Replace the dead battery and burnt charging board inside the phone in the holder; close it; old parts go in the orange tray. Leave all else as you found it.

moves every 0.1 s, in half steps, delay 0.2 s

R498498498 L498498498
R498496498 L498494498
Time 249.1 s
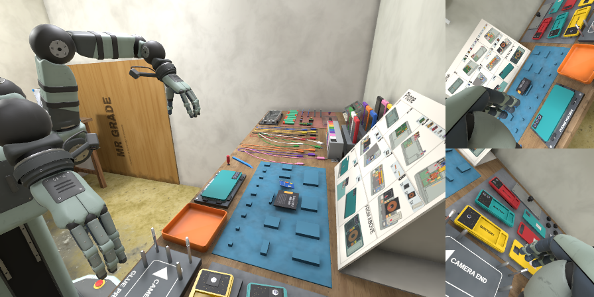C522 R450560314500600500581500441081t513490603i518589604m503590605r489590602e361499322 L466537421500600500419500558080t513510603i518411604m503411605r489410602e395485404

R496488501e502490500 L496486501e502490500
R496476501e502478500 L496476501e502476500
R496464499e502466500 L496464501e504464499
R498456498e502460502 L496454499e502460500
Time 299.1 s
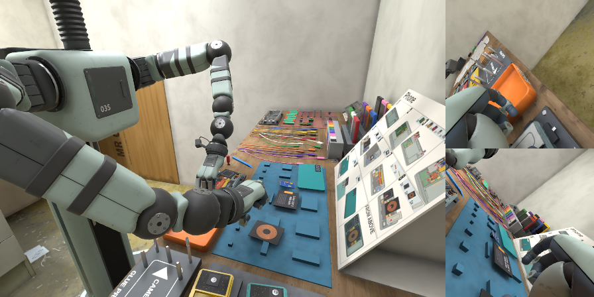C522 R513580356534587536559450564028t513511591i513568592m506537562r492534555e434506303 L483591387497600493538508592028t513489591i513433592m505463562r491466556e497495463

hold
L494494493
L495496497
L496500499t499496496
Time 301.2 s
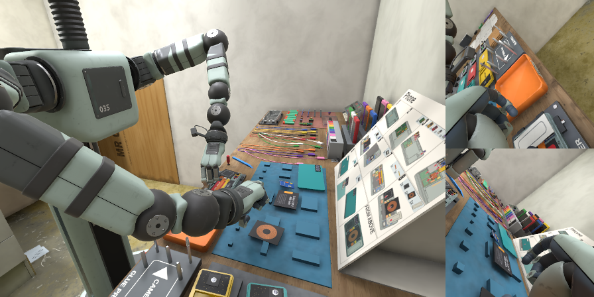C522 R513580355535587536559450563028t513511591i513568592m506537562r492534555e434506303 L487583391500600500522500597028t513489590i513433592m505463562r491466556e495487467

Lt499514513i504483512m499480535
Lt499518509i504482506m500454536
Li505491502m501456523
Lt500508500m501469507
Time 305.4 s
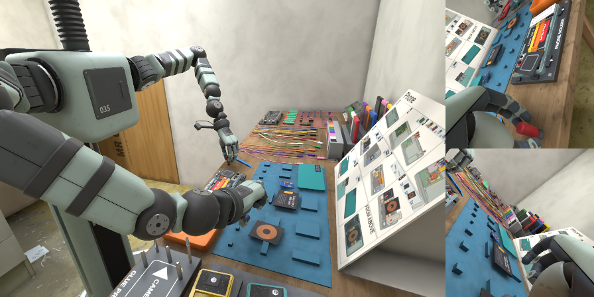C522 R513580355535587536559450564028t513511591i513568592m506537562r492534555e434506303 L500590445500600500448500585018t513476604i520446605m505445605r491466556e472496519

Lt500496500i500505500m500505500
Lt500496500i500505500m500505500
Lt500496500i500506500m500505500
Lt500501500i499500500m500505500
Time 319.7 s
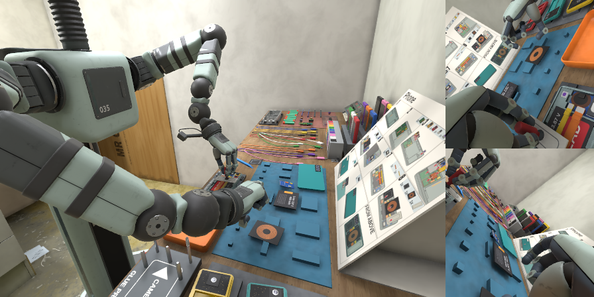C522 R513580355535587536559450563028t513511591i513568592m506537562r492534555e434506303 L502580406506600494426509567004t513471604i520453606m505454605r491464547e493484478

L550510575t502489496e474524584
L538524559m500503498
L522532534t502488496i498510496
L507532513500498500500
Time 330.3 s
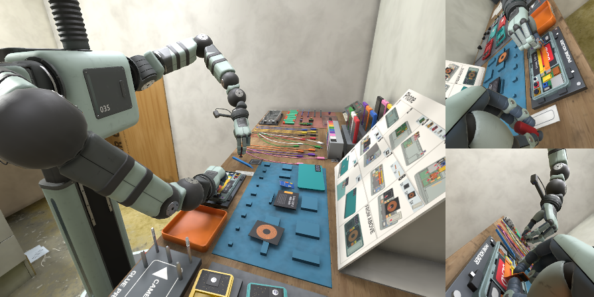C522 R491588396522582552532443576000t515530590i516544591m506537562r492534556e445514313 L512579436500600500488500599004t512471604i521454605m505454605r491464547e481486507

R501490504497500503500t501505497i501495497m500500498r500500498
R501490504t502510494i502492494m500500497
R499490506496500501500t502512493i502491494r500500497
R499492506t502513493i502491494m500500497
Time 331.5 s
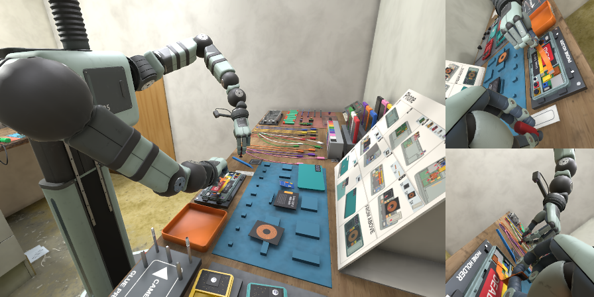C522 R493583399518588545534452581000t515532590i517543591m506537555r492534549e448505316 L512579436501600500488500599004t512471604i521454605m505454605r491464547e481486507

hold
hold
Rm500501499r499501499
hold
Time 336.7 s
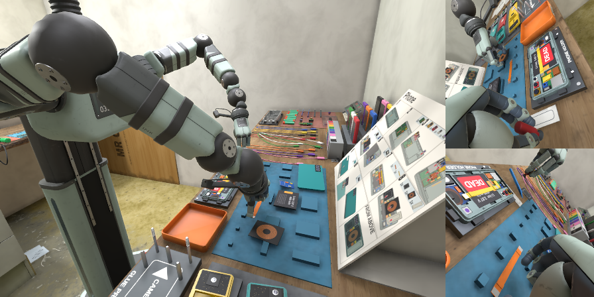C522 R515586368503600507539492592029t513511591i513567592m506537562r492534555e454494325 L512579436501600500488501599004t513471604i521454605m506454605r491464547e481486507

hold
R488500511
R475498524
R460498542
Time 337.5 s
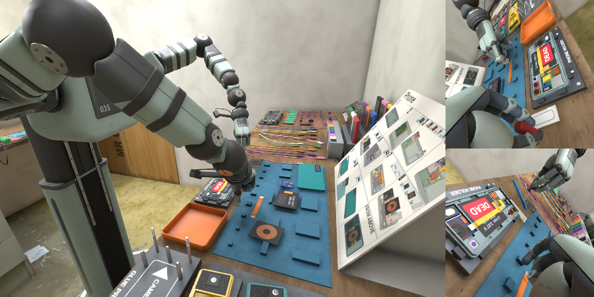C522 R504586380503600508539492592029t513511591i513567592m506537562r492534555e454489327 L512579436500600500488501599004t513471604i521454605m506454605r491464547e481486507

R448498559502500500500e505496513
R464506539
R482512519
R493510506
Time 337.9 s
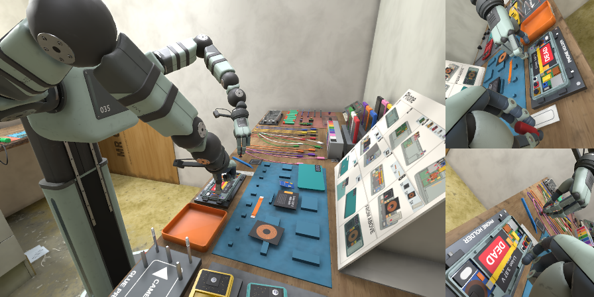C522 R494586392503600508539491592029t513511591i513567592m506537562r492534555e454488330 L512579436501600499488501599004t513471604i521454605m506454605r491464547e481486507

R496504501
hold
hold
R498506498
R496512499
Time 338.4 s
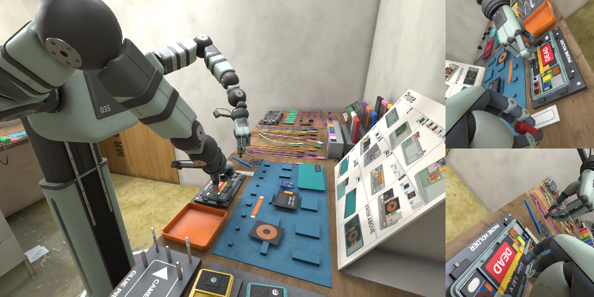C522 R494588393503600508539491592029t513511591i513567592m506537562r492534555e455489330 L512579436500600500488501599004t513471604i521454605m506454605r491464547e481486507

R496514499
R498512498
R498510498
R498506498
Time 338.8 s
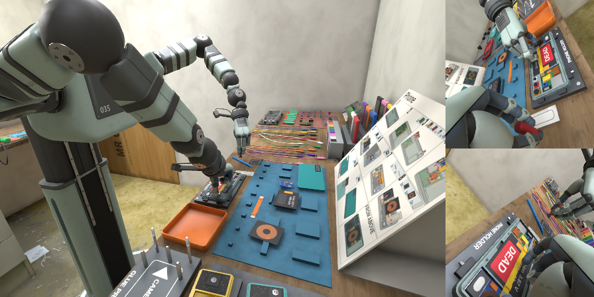C522 R493590393503600508539491592029t513511591i513567592m506537562r492534555e456491330 L512579436500600500488501599004t513471604i521454605m506454605r491464547e481486507

R500504500t499500500
R500504502
R500502502
R500502502
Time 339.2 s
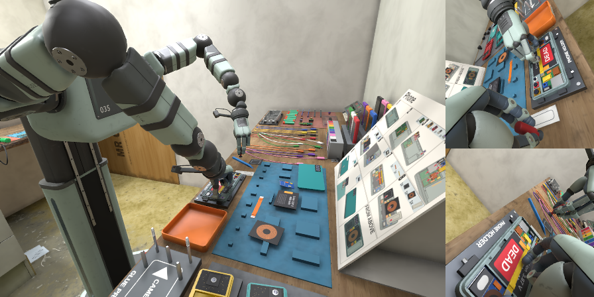C522 R494591394503600508539491592029t513510591i513567592m506537562r492534555e456492331 L512579436501600499488501599004t513471604i521454605m506454605r491464547e481486507

R500498502t499501499
R498496502t499502499
R498492502t500501500i501497499
R498488502505500497500t500501500i500500499
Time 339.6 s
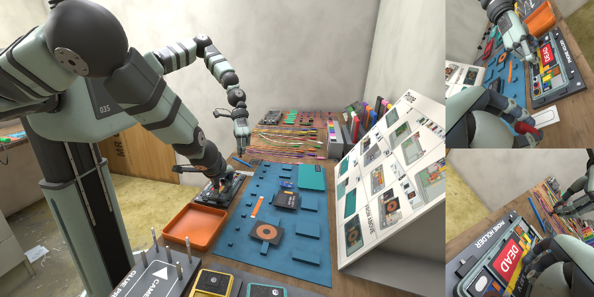C522 R494591394503600508539492592029t513510591i513567592m506537562r492534555e456491331 L512579436501600500488500599004t513471604i521454605m506454605r491464547e481486507

R498484502513500493500i500501500
R498482502521500491500t500502499i500499500
R498480502524500490500t501503499i500499500
R498480502526500490500t500502499
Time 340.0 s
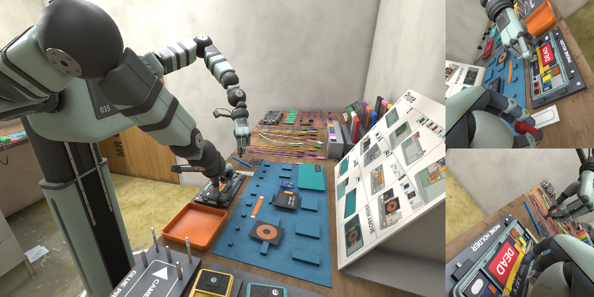C522 R494589394507599516539483591029t513510591i513567591m506537562r492534555e454493327 L512579436501600500488501599004t513471604i521454605m506454605r491464547e481486507

R498482502526498488500
R498484502528498487500t500504500i500497500r500500499
R499488504528500489500t500505499i500496499m500500498r500500498
R501490504528500489500m500500497r500500498
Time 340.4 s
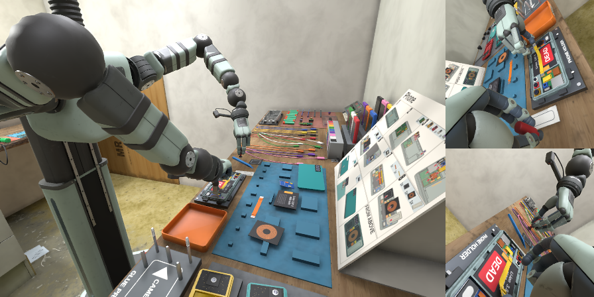C522 R494585395514593533536464586027t513511590i513565591m506537562r492534555e451498320 L512579436501600500488501599004t513471604i521454605m506454605r491464547e481486507

R501492506528500487500t500505500i500497500r500500498
R501498506526500488500t500504500i500497500m500500498r500500498
R501506504t500504500i500496500m500500498r500500498
R498514502506500499500t501504500i501495499m500500497r500500498
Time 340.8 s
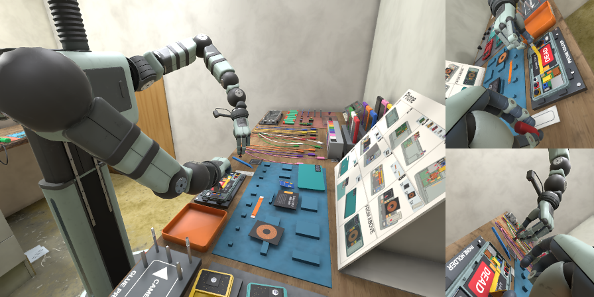C522 R495582396522584550532445577019t513518589i514561591m506537559r492534553e448507315 L512579436501600500488500599004t513471604i521454605m506454605r491464547e481486507

R498518500502500500500t501503501i501495499r500501498
R498522498t501502502i501495499m500500498
R498522498t501503501i501495499m500500498r500501498
R497516495t500504499
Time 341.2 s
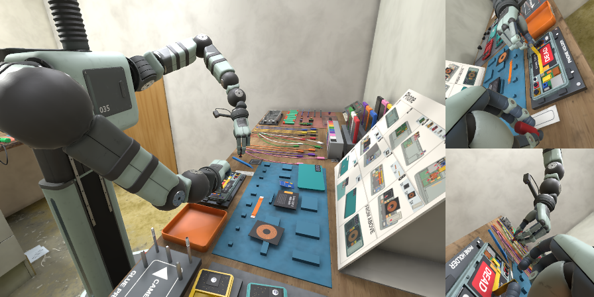C522 R495585396522582552532443576010t514524589i515555590m506537556r492535550e448511315 L512579436500600500488500599004t513471604i521454605m506454605r491464547e481486507

R495510495t500498501i499501502m499499507r500499506
R496506493t500500502i500498503
R497504495t500502502m500500506
R497504495i500496501
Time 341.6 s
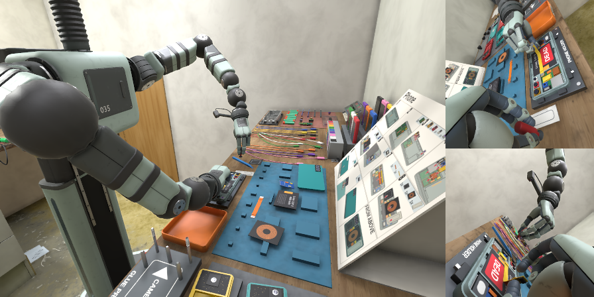C522 R495588395522582553532443576006t515526590i515553591m505536560r492534554e448513315 L512579436501600500488501599004t513471604i521454605m506454605r491464547e481486507

R497504497t500503500i500495500
R498502498t500503500i501494500
R498498500t500503500i501494499
R501494504498500500500t500503500i501495499
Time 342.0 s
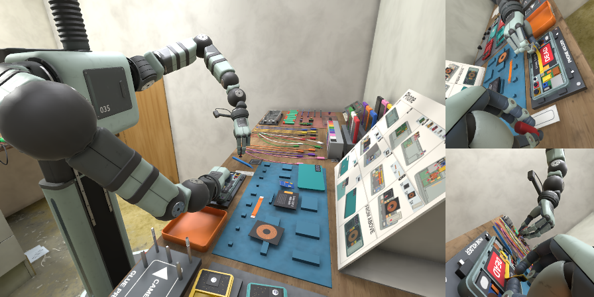C522 R494588394522582553532443576000t515530590i516547592m505536562r492534556e447513315 L512579436501600500488501599004t513471604i521454605m506454605r491464547e481486507

R501492506496500501500t500504500
R501490506496500501500t500502498i500497498
R499490504496500501500t500506496i501494496m500500498r500500498
R499490504t501510493i502490493m500500497
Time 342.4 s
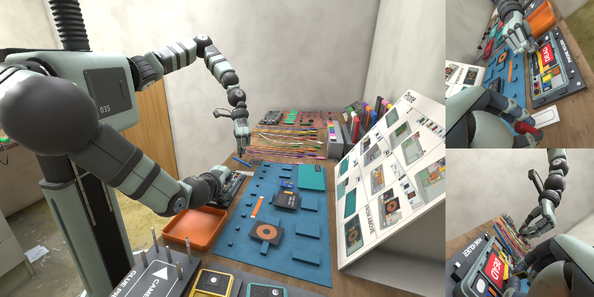C522 R495588395521584551533445577000t515531591i516544592m505536562r492534556e448511316 L512579436500600500488501599004t513471604i521454605m506454605r491464547e481486507

R499490504498500500500r500500497
R501492504497500503500t502511494i502491494m500500497 Lt502487496i497508497
R501492504497500503500r500500498
R499492504496500501500m500500497r500500498
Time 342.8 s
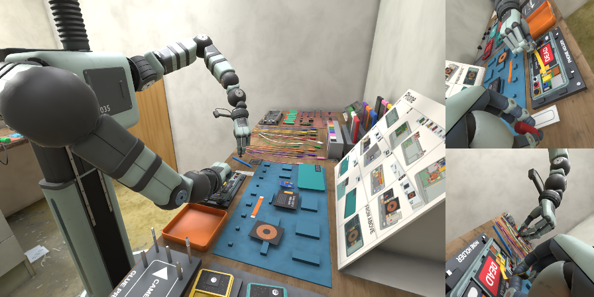C522 R495586396521585549533447578000t514532590i516542591m506537559r492534553e449509316 L512579436501600500488501599004t513471604i520454605m506454605r491464547e481486507

R499492504496500501500r500500498
R499492506496500501500
R502490508494500501500m500500498r500500498e503490503 Lt502491497i499507498m499502499
R502488510493500504500
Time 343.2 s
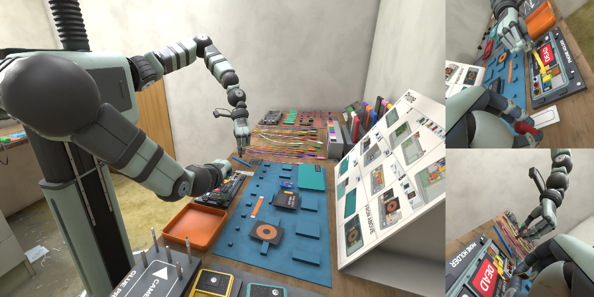C522 R495584397520586546534450580000t514532590i516542591m506537556r492534550e449506317 L512579436501600500488501599005t513471604i519453606m506454605r491464547e481486507

R503486512491500504500 Lt501491497
R503486512491500504500m500501498r500501498
R502492508494500501500
hold
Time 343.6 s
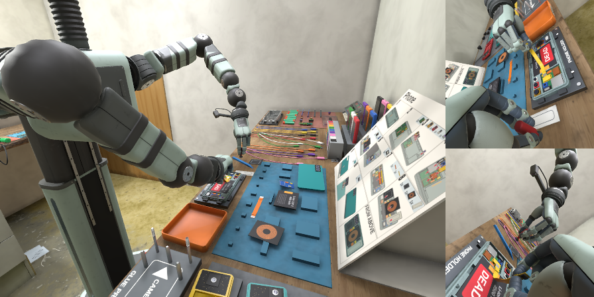C522 R496582399517590541535456582000t514532590i516542591m506537554r492534548e451501319 L512579436501600500488500599005t513471604i520453606m505454605r491464547e481486507

L498498498
Ri502491495r500501499 Lt502490497m500503499
R498498498
Li499508497
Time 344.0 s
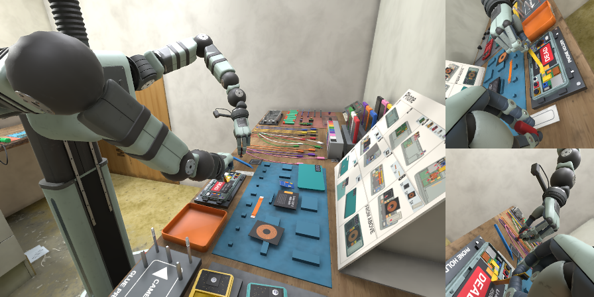C522 R496582399517590540535456583000t514532590i516542591m506538553r492535547e451501319 L512579436501600500488500599005t513471604i520453606m505454605r491464547e481486507

R498492500502500500500t502509496i502493496 Lt502489497
R498482498504500499500t502507496i501494496 Li498508497
R497468497509500496500t502506497i501495497
R496458491513500493500i501496498 Lt502489496m500504498
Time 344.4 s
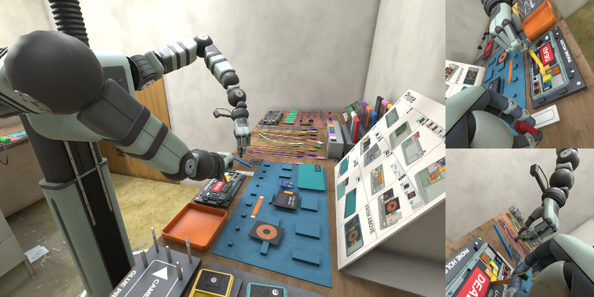C522 R496580399517589541535455582000t514532590i516542591m506538553r492536546e450500319 L512579436500600500488501599004t513471604i521453606m505454605r491464547e481486507

R499452486515500493500t501505498 Lt502488496
R503452479517500494500i500496498
R524462472513500495500
R553484461507500496500t501504498 Li498509497
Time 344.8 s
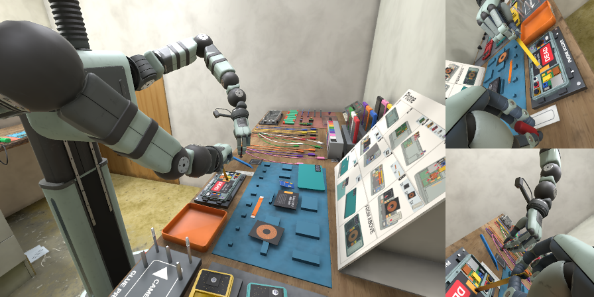C522 R497571397521584550533445577000t515532590i517542591m506538553r492536546e446499314 L512579436501600500488501599004t513471604i520453606m505454605r491464547e481486507

R566504458i500497498r500500501
R561518463
R541530472
R514548482m500500501
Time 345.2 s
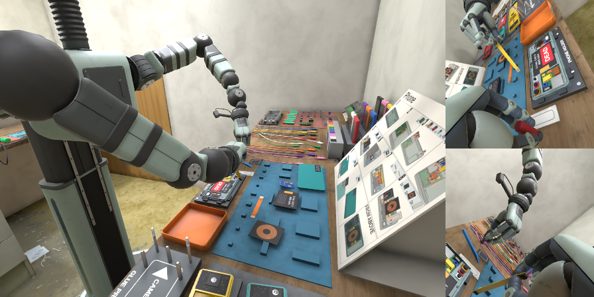C522 R509570389522582553532442575000t515532590i516543591m506538553r492536547e447503315 L512579436500600500488500599004t513471604i520453606m505454605r491464547e481486507

R496558482
R486558474
R483548471
R485538471502500500500
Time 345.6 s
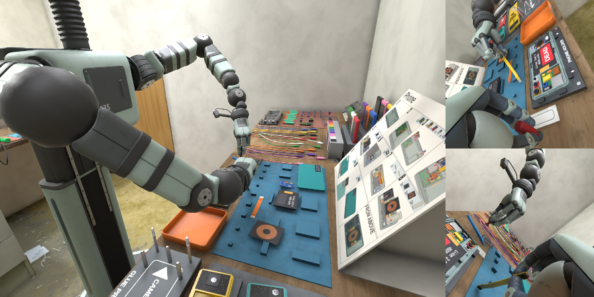C522 R511581384522582553532442575000t515532590i516543591m506538554r492536547e448512316 L512579436501600500488501599004t513471604i520453606m505454605r491464547e481486507

R487530472504500499500
R488526474504500499500
R490518484503500497500t500502499i500498499
R494508493t499500500i500499500
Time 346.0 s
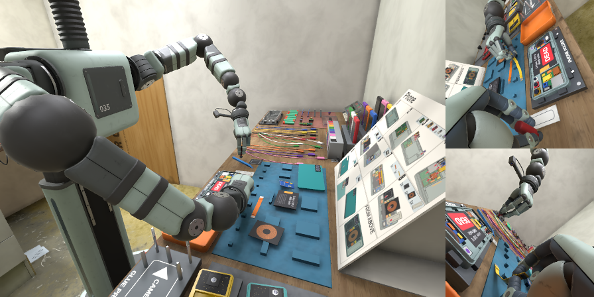C522 R508589379523581555531441574000t515532590i516543591m506538554r492536547e446518314 L512579436501600500488501599004t513471604i520453606m505454605r491464547e481486507

Rt500499500i500501500
hold
Rt501499500i500501500
Ri500501500
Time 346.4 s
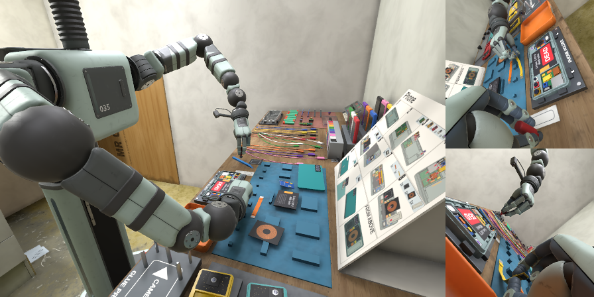C522 R508590378524580555531440574000t515530591i516544592m506538554r492536547e445520314 L512579436501600500488501599004t513471604i520453606m505454605r491464547e481486507

R498498498498500500500t500497500i499503500
R496500499495500503500
R496502499489500505500i500503500m500500501r500499501
R496504501483500508500t500496500i499506500m500499504r500499504e507478503
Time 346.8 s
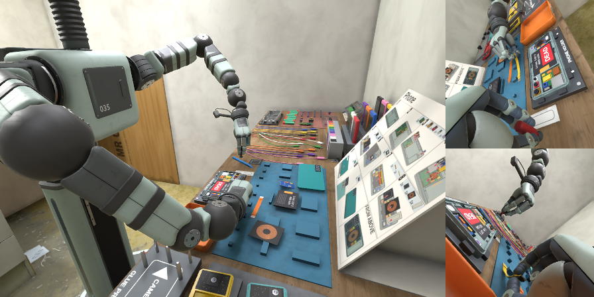C522 R508590378523581554531442575001t515528591i515547592m506538554r492536547e446519314 L512579436501600500488500599004t513471604i520453606m505454605r491464547e481486507

R498504500477500509500t500498500i500504500m500500505r500499504
R498506500474500510500t499495500i499506500m500500505r500499505
R498506498470500511500t500497500i500503500m500500505r500499504
R497508497470500513500t499495500i499505500
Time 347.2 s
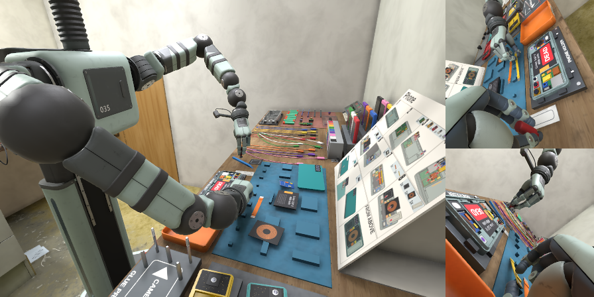C522 R507592377517590541535456583007t515525591i515552592m506537559r492534552e448511315 L512579436500600500488500599004t513471604i520453606m505454605r491464547e481486507

R495506497470500513500t500497500r500500502
R495504495468500513500t499494500i499505500
R495500495472500513500t500497500i500503500
R494498493477500509500t499494500i499505500
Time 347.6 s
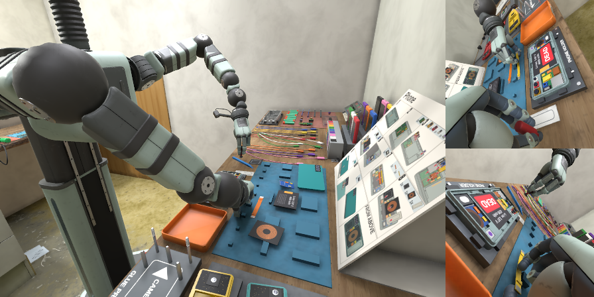C522 R507594376508598520538479590015t514520591i514557592m506537562r492534555e452501322 L512579436500600500488500599004t513471604i520453606m505454605r491464547e481486507

R495490495485500506500t500497500i500503500
R498476498t499494500i499505500
R498466502t498494500i499506499
R498464502t499496500
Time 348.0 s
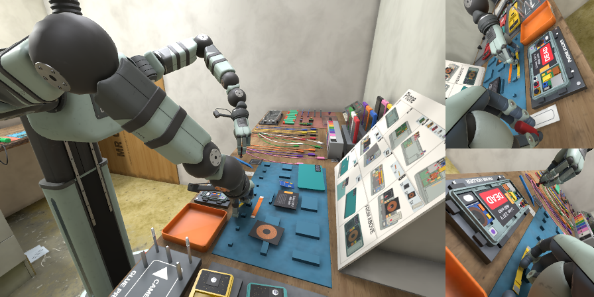C522 R506592375503600508539491592023t513514591i514562592m506537562r492534555e454494326 L512579436500600500488501599004t513471604i520453606m505454605r491464547e481486507

R498472500t500499500
Ri500501500
R498496500
hold
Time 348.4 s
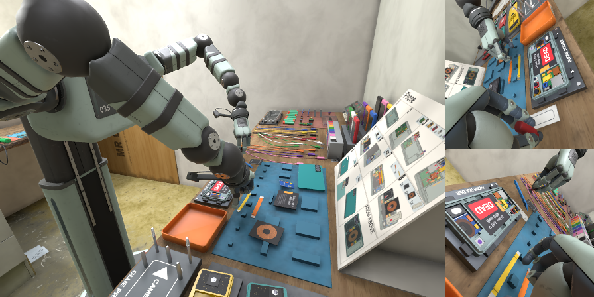C522 R506586375503600508539491592029t512511591i513567591m506537562r492534555e453490325 L512579436501600500488501599004t513471604i520453606m505454605r491464547e481486507

hold
hold
hold
hold
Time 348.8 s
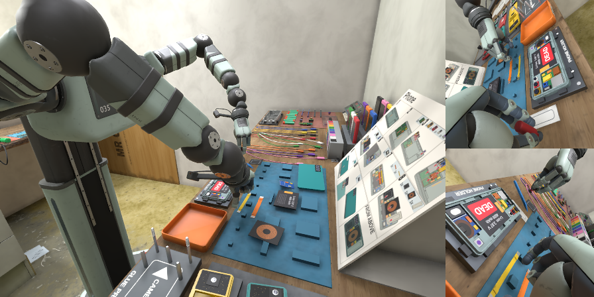C522 R506586375503600508539491592029t513511591i513567591m506537562r492534555e453490325 L512579436500600500488501599004t513471604i520453606m505454605r491464547e481486507

hold
hold
hold
hold
